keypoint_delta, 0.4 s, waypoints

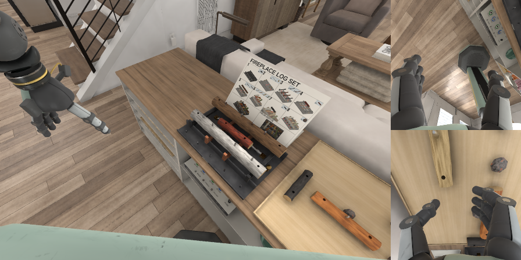R 712 632 100, 1 100 2, -76 1 -65, 64, tips 0 -42 145, 23 40 146, 0 40 147, -23 40 147. L -315 350 276, 0 100 0, 100 0 -8, 126, tips 0 76 145, 23 -74 147, 0 -74 147, -23 -74 147. Base. Camera 733, 0 80 61, 100 0 0

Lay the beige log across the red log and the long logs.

R574510445499500497505500503t500500500i500500500m500500500r500500500 L499500500 B500500500
